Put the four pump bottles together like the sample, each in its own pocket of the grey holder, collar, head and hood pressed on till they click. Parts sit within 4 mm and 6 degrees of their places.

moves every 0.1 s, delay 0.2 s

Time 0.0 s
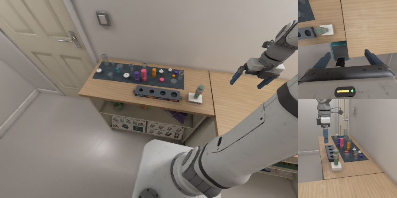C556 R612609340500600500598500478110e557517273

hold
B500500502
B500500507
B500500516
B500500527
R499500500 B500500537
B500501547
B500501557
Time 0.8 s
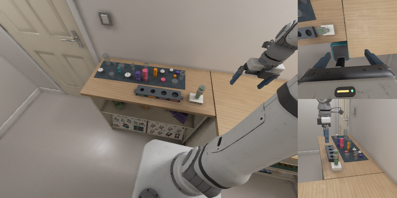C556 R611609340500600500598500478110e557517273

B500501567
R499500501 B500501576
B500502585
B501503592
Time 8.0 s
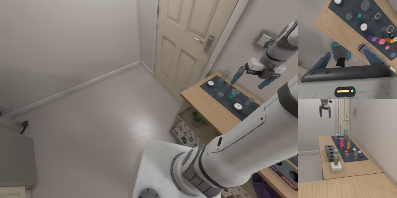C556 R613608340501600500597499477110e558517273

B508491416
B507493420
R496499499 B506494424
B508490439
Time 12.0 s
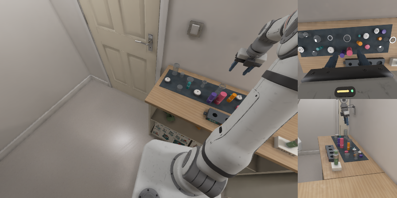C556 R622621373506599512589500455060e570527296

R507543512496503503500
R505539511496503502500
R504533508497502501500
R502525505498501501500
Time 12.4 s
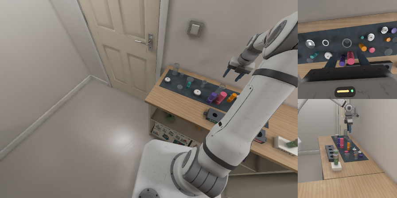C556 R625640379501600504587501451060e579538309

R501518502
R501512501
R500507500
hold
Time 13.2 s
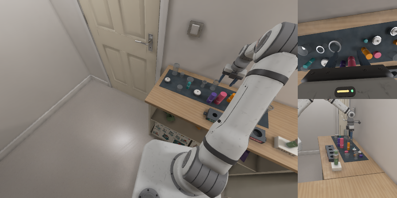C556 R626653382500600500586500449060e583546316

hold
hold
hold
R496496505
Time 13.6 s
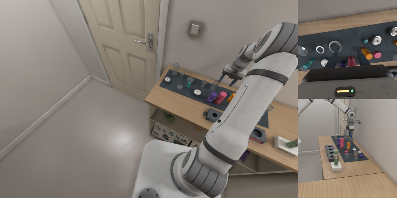C556 R626653382500600500586500449060e583546316

R492493510500499500500
R487490517
R484490521500498500500
R487497517500498500500
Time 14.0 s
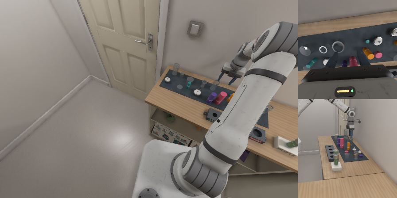C556 R624651385500600500586500449060e582546317

R492505511
R497508504
R499507501
hold
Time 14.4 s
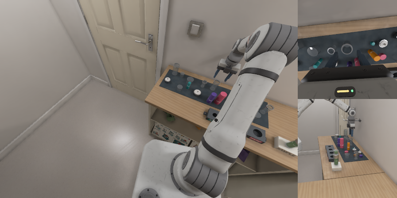C556 R619651391500600500587500451060e579548320

hold
hold
R500509500
R500518501
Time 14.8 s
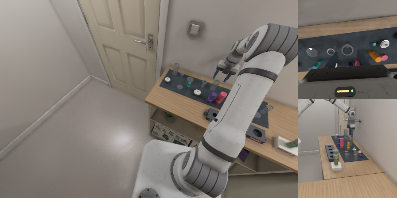C556 R619652391500600500587500451060e580549321

R500521501
R500518500
R500513499
R500510499500499500481
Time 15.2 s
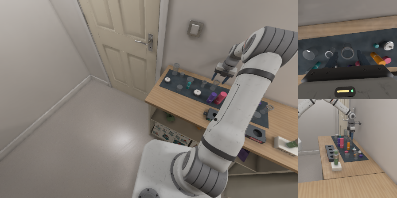C556 R619659391500600500587500451060e581551322

R500506500
hold
hold
hold
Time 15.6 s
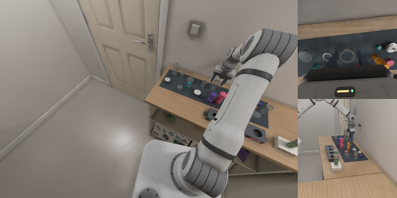C556 R619663391500600500588500452055e581553324

R500500500500500500494
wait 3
R500492500
R500483500
R500471500
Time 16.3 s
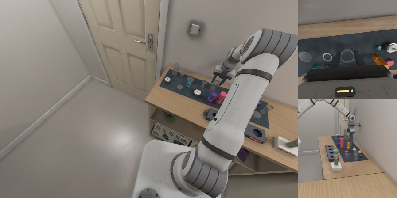C556 R619663391500600500588500452044e582553324

R500464499
R501455498500501500500
R502451494
R505456481500504500500
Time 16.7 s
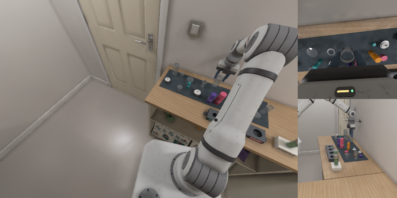C556 R619650391500600500588500452044e580549321

R508466467500506500500
R511480456500508500500
R512491451499509500500
R512501449499510500500
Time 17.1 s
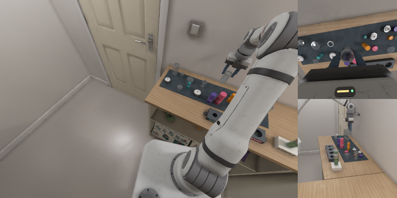C556 R622633382500600501584500446044e577539311

R513505449500510500500
R513506449500510500500
R513505449499510500500
R512506449499510500500
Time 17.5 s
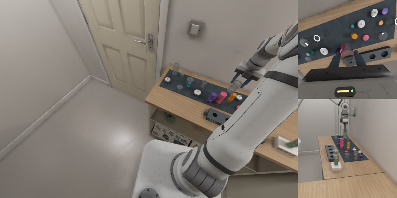C556 R627634360500600501576501435044e576531298

R512506449500510500500
R512506448500510500500
R513507449499509500500
R513510450499509500500
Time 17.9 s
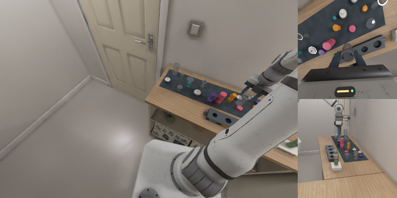C556 R632637339500600501565501424044e576526288

R512514452499509500500
R509519460500508500500
R507521471500506499500
R505521483
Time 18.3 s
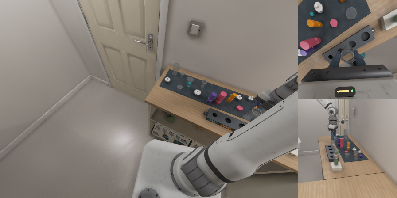C556 R637642318500600500555501416044e578524279

R502518492499501500500
R501513497
R500508499
hold
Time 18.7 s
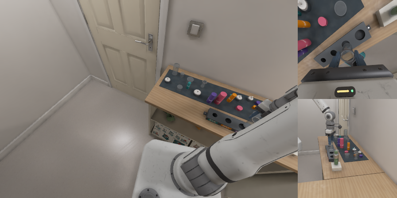C556 R639650312500600500551500414044e582525278

hold
R500500501
hold
hold
hold
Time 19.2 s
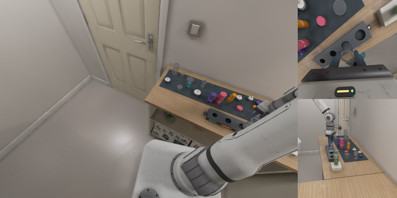C556 R639652312500600500551500414044e583526279

R498507504
R498514507500501500500
R498515506
R500513502
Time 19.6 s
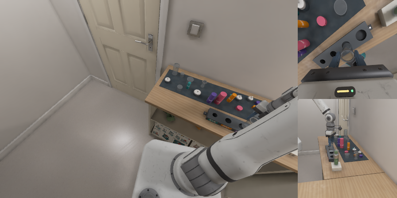C556 R638654313500600500551500414044e584527280

R499513499
R500514499
R500511500
R500507500
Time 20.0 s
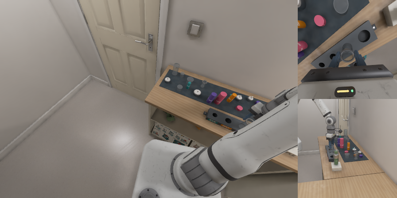C556 R638660314500600500550500414044e588529283

hold
hold
hold
R500500500500500500514
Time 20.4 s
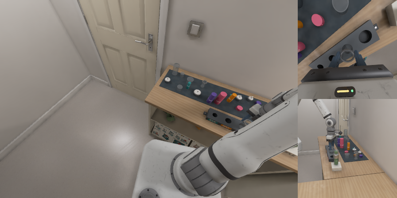C556 R638662314500600500550500414044e590531284

hold
hold
hold
hold
hold
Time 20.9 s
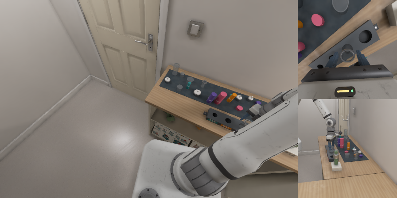C556 R638662314500600500550500414058e590531284

R500492500
R501483501500500500496
R506474503500499500500
R513471507500498500500
R526477515500496500500
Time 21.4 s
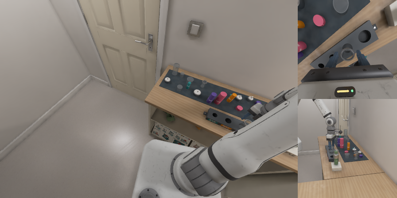C556 R638659314500600500550500414056e588529283

R538484522500494500500
R545492525500493500500
R546496526500492500500
R546498526500492500500
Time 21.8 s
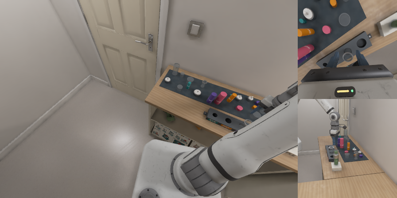C556 R649649320500600500555500417054e589530283

R546499526500493499500
R546501525501493499500
R544502525501493500500
R539506522500494500500
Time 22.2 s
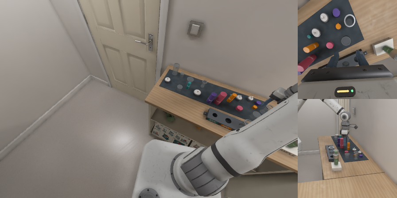C556 R668648330500600500564500423054e600541290

R532511518500495499500
R521514512500496499500
R511514506
R504511502
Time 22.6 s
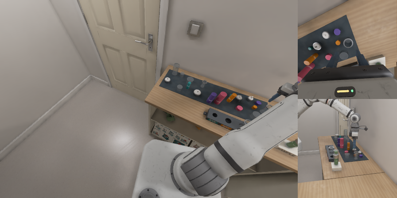C556 R684650340500600500571500429054e611555296

R501507500
R500504500
hold
R500500500
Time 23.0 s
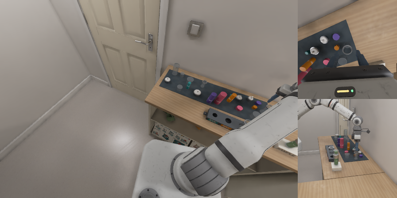C556 R687655341500600500572500430054e614559298

hold
hold
hold
R500509500
R499517500
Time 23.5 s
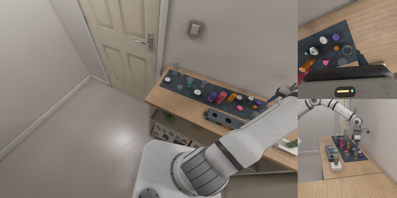C556 R687656341500600500572500430054e615559298

R499520500
R500516500
R500513500
R500510500501500500481
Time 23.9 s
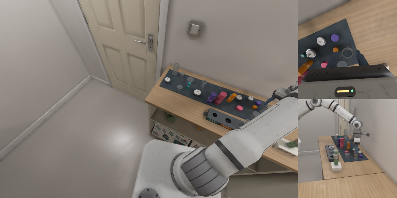C556 R687662341500600500572500430054e616562299

R500505500
hold
R500500500
hold
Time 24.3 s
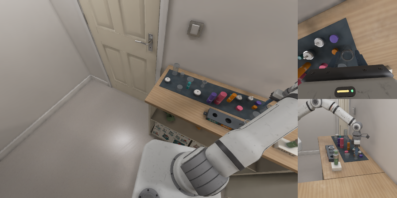C556 R687665341500600501572500430044e617564299

R500501500500500500495
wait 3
R499492500
R497483499
R490473497
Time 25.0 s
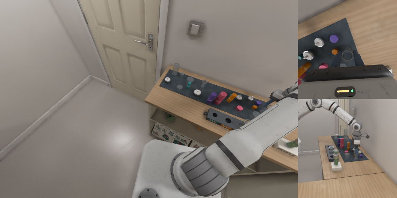C556 R687665341500600501572500430038e617564299

R481469494
R468469491500501500500
R457473488499502500500
R450480487499502501500
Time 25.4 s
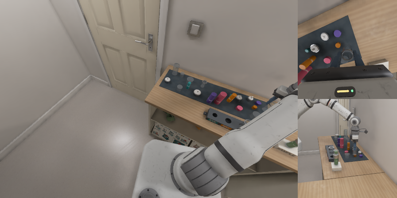C556 R682654340500600501572500430038e612556297

R447485486500502501500
R446489485500502501500
R446489485500502500500
R446490486500502500500
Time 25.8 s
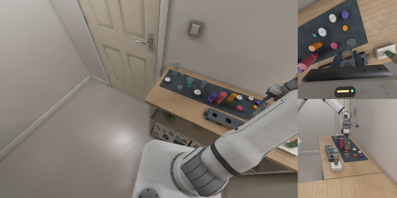C556 R660647334500600501569500428038e598539291

R447492486500502501500
R447496486499502501500
R449501486499502501500
R457511488
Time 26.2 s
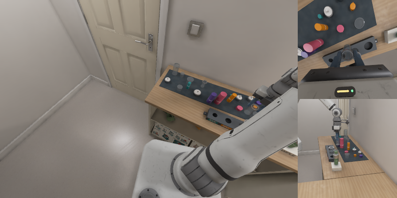C556 R638643328501600501567500426038e582527285

R469520491500501501500
R483523495
R492520499
R497514500
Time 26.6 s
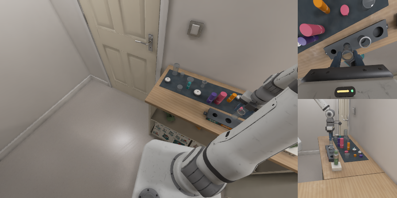C556 R622649324500600500566500425038e573523282

R499508500
R501503500
hold
hold
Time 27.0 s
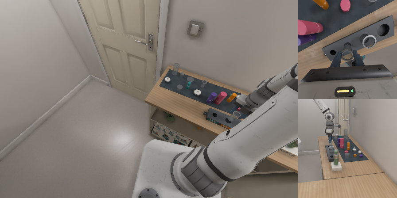C556 R620654323500600500566500425038e576525284

hold
R500508499
R500515499
R500517500
R500513500
